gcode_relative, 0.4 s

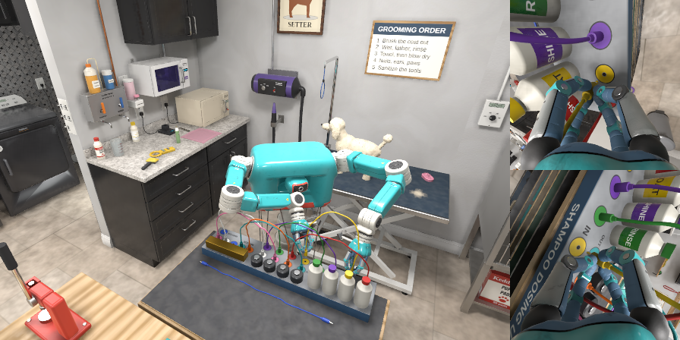R 457 -29 1008, 70 9 -71, 58 -64 50, 8, tips 0 -5 122, 16 0 122, 0 16 122, -6 0 123. L 586 131 1009, 31 -29 -90, -95 -6 -31, 4, tips 0 5 122, 15 0 122, 0 -12 122, -4 0 122. Base. Camera 1381 -332 1923, -87 9 -48, 11 99 -1

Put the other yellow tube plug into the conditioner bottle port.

T1 G91 G1 X0.8 Y-0.7 Z-1.7 A0.2 B0.2 C-0.2 S0.0
T1 M100 (middle) -2.0 -0.8 -0.8
T2 G91 G1 X0.0 Y0.0 Z0.0 A0.0 B0.0 C0.0 S0.0
